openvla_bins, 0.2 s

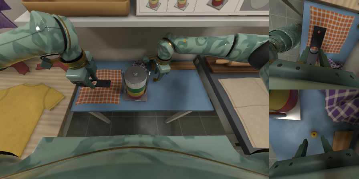R 142 -88 561, 0 48 88, -22 -86 47, 45. L -182 -33 394, 0 45 89, 4 -89 45, 33. Base. Camera 504, 0 -48 -88

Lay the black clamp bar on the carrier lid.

128 128 128 128 128 128 104 143 122 103 131 130 131 61 128 128 128
